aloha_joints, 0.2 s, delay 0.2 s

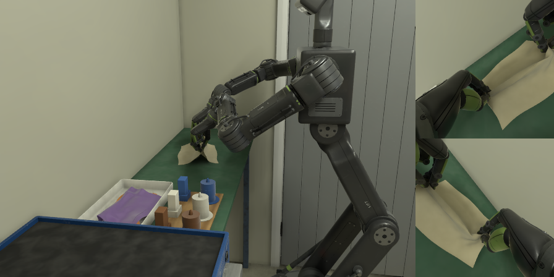R joints 74 62 -94 104 57 -42 36, 509 -260 58, -1 0 -100, 94 34 -1, 0, tips 12 42 122, 24 48 125, 6 57 123, -10 43 56, -22 42 51. L joints 54 3 -74 92 17 -96 77, 473 -75 58, -2 -1 -100, -100 -6 2, 0, tips 18 -47 122, 25 -57 127, 5 -50 121, -10 -43 56, -22 -41 51. Torso joints 479. Base. Camera 177 1385 532, 17 -94 -28, -98 -17 -2
[0.937, 0.055, -1.284, 1.609, 0.300, -1.672, 1.349, 0.00, 0.018, -0.047, 0.122, 0.025, -0.057, 0.127, 0.005, -0.050, 0.121, -0.010, -0.043, 0.056, -0.022, -0.041, 0.051, 1.287, 1.080, -1.639, 1.817, 0.988, -0.737, 0.627, 0.00, 0.012, 0.042, 0.122, 0.024, 0.048, 0.125, 0.006, 0.057, 0.123, -0.010, 0.043, 0.056, -0.022, 0.042, 0.051, 0.479, 0.000, 0.000, 0.000]

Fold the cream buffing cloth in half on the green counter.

[0.946, 0.059, -1.279, 1.622, 0.310, -1.678, 1.334, 0.00, 0.020, -0.076, 0.104, 0.018, -0.030, 0.115, 0.005, -0.044, 0.118, -0.010, -0.043, 0.056, -0.021, -0.041, 0.051, 1.295, 1.089, -1.633, 1.835, 0.989, -0.755, 0.638, 0.00, 0.019, 0.072, 0.106, 0.017, 0.029, 0.115, 0.005, 0.044, 0.117, -0.011, 0.042, 0.056, -0.022, 0.042, 0.051, 0.479, 0.000, 0.000, 0.000]
